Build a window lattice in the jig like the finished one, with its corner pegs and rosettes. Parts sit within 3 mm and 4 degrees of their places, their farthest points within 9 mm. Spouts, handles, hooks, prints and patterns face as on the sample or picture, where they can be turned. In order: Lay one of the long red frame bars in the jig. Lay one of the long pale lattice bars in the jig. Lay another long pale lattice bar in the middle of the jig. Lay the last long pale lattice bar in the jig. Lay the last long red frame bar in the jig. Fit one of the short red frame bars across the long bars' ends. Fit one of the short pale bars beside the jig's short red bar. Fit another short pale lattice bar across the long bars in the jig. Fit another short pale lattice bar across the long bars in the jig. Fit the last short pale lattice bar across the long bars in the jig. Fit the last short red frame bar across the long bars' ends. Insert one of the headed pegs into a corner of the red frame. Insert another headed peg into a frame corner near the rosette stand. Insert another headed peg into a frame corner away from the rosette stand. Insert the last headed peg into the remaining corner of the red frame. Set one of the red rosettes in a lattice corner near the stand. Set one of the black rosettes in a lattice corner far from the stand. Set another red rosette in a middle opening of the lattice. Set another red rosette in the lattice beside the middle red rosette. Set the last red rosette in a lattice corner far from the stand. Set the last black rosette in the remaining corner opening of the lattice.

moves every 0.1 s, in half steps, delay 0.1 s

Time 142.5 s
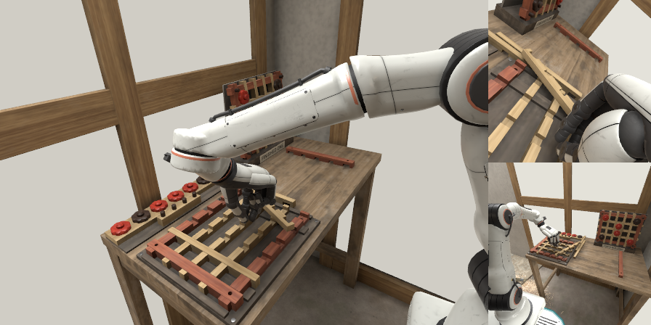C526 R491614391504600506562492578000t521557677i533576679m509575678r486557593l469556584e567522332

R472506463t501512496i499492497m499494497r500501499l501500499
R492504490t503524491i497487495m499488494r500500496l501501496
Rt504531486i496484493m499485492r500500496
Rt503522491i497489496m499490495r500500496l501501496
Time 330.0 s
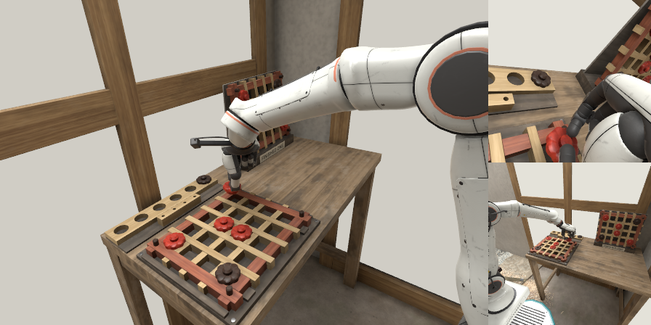C526 R492612427495600507488492599004t524548655i526583657m509564590r486560581l469559573e564516313

R593498441497500501500
R592498442
R589500443497500501500
R584502447
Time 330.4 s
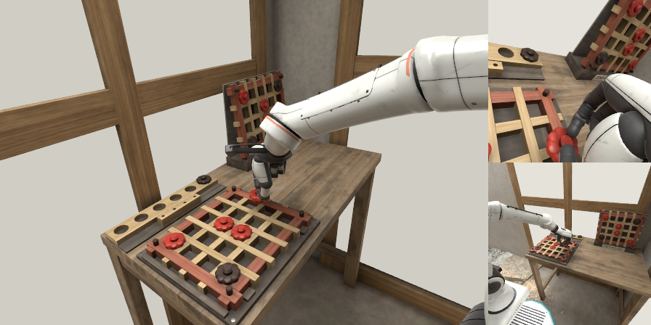C526 R509611415494600507488492599005t524548655i525583657m509564590r486561580l469559573e577514295

R571506455
R547518471498500499500
R522528488
R507522497
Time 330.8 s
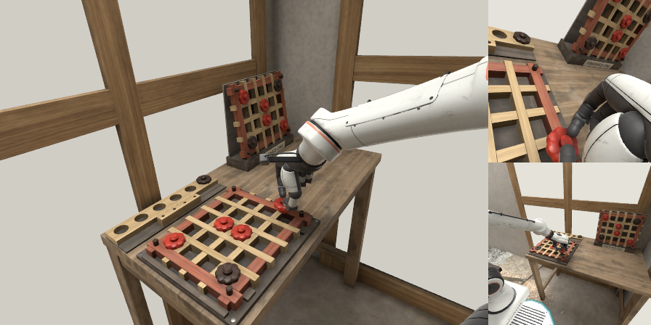C526 R522615407492599507488492599005t524548655i525583657m509564590r486561580l469559573e582514286

Rt501504498i501496498
Rt501503498m500499501r500500501l501499501
Ri501497499m500499503r500499502l501499502
Rt500503499m500499504r500499503l501499503
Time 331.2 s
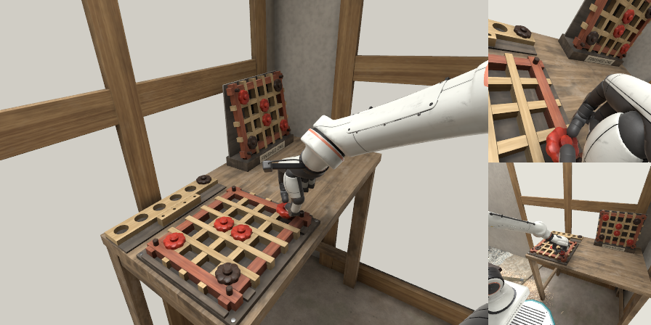C526 R522616407493600506488493599004t525548655i526583657m509563590r486561581l469559573e581514287

Rm500499504r500499503l501499503
R499500502i500497498m500500503
hold
hold
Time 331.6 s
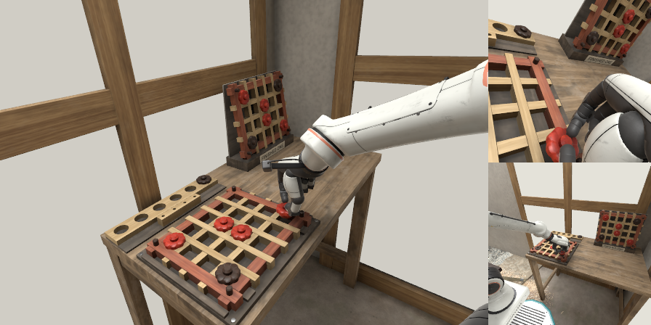C526 R522616407493600506488493599004t524548655i526583657m509563595r486559584l470558576e581514287

hold
R498504499498498499500
R497510498
R498510499m500500501r500499501l500500501
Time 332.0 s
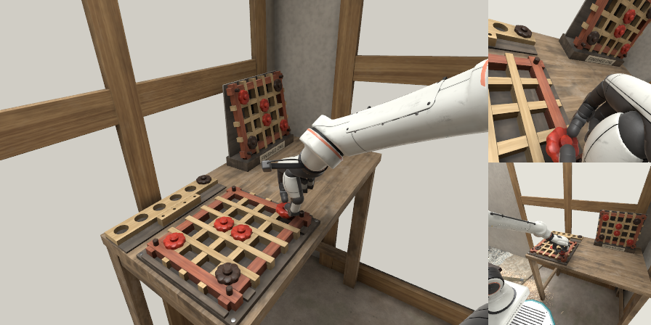C526 R522617407494600505487494599004t524548655i525583657m509563595r486559584l470558576e581514288

R501510498
R501510498
R500510500
R500506500
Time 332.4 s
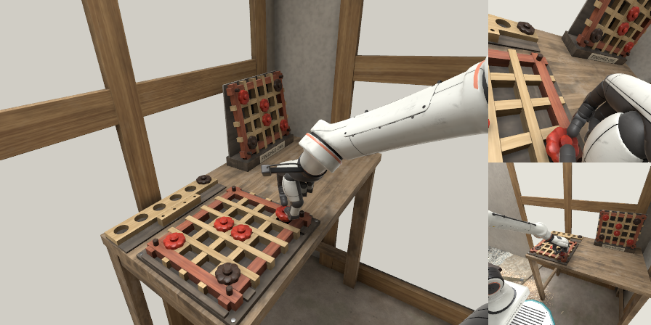C526 R522620406494600505487494599004t524548655i525583657m509563596r486558585l469557577e580514289

R500506500
R500506500
hold
hold
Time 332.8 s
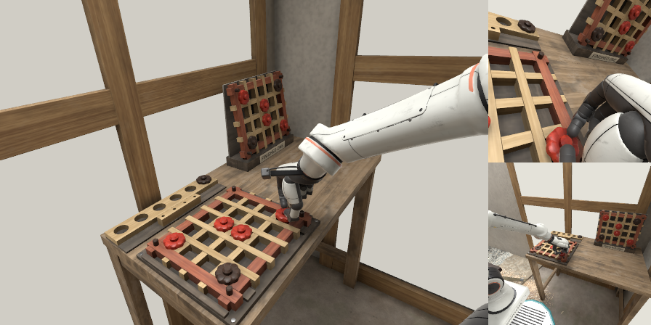C526 R522621407494600505487494599004t524548655i525583657m509563596r486558585l469557577e580514290

R501500498
hold
hold
R502500501
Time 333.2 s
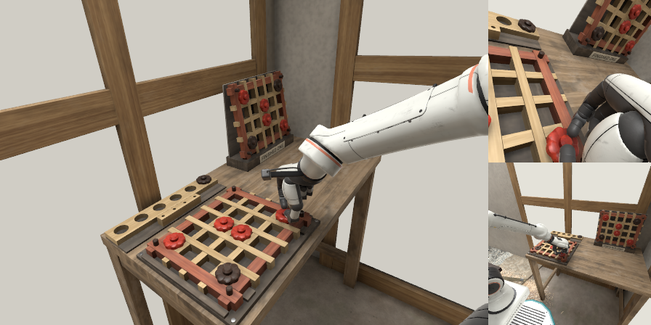C526 R522621406494600505487494599004t524548655i525583657m509563596r486558585l469557577e580514290

hold
R502504501
R500506500
R500508500
